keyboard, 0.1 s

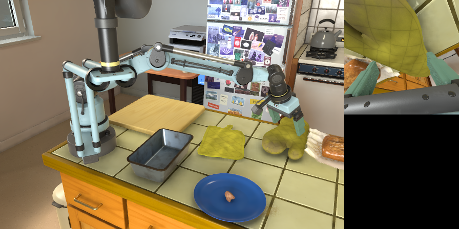R 389 452 876, 40 89 21, -47 0 88, 94. Camera 517, 0 43 90, 100 1 0

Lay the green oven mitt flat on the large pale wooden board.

> f11
